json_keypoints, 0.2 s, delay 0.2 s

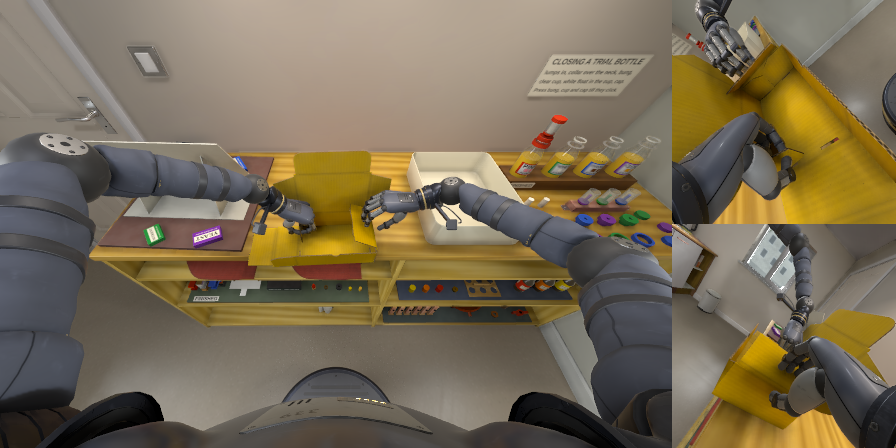R 540 -111 932, -2 53 -85, -4 85 53, 36, tips 15 20 124, 21 69 124, 4 73 125, -13 74 122, -28 76 109. L 555 103 870, 9 3 -100, -7 100 2, 0, tips 19 -33 108, 20 -47 106, 7 -46 61, -10 -43 56, -22 -41 50. Base. Head 0 52. Camera 120 -2 1460, 62 0 -78, 0 -100 0
{"right": {"points": [541.7, -174.4, 1034.1, 540.9, -134.9, 917.4, 538.6, -87.6, 946.7], "thumb": [15.3, 20.2, 124.1], "index": [21.0, 68.9, 124.3], "middle": [4.2, 72.8, 124.6], "ring": [-12.9, 73.7, 121.9], "little": [-27.6, 75.8, 108.9]}, "left": {"points": [543.2, 99.2, 989.8, 553.8, 112.6, 870.6, 555.2, 92.7, 870.1], "thumb": [19.0, -33.2, 107.7], "index": [20.0, -46.9, 105.9], "middle": [6.8, -46.0, 60.6], "ring": [-10.3, -42.8, 55.9], "little": [-21.7, -41.4, 50.0]}, "base": [0.0, 0.0, 0.000], "head": [0.000, 0.902]}

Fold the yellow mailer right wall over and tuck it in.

{"right": {"points": [547.6, -136.7, 1025.2, 547.8, -124.0, 902.2, 545.1, -68.2, 922.3], "thumb": [15.4, 20.3, 124.1], "index": [21.0, 75.7, 125.7], "middle": [3.9, 74.5, 125.5], "ring": [-12.9, 73.0, 121.8], "little": [-27.4, 75.7, 108.8]}, "left": {"points": [545.0, 102.0, 974.6, 552.5, 114.8, 855.1, 553.9, 94.9, 854.7], "thumb": [19.8, -49.8, 95.2], "index": [24.0, -30.2, 92.2], "middle": [6.7, -44.8, 62.9], "ring": [-10.6, -42.3, 55.9], "little": [-21.5, -41.3, 50.7]}, "head": [0.002, 0.901]}
